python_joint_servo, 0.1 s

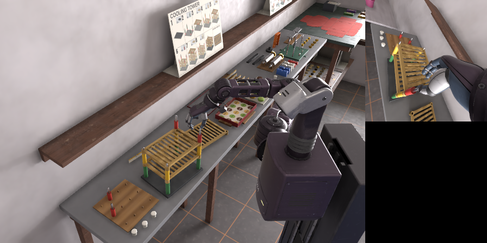R joints 95 123 -91 131 85 -57 8, 284 -419 267, 0 0 -100, 100 2 0, 28, tips 13 19 105, 20 59 105, 5 59 105, -8 34 55, -18 33 49. Torso joints 750. Base. Camera 374 610 1090, -2 -79 -61, -100 2 1
arm.servo_j([1.654, 2.144, -1.595, 2.279, 1.475, -0.993, 0.142])
arm.gripper.move(0.028)
arm.move_thumb(0.013, 0.019, 0.105)
arm.move_index(0.020, 0.059, 0.105)
arm.move_middle(0.005, 0.059, 0.105)
arm.move_ring(-0.008, 0.034, 0.055)
arm.move_little(-0.018, 0.033, 0.049)
torso.move(0.750)
base.move(0.000, 0.000, 0.000)

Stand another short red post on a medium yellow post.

arm.servo_j([1.628, 1.952, -1.592, 2.269, 1.332, -1.001, 0.401])
arm.move_index(0.020, 0.060, 0.105)
arm.move_little(-0.018, 0.033, 0.050)
torso.move(0.748)
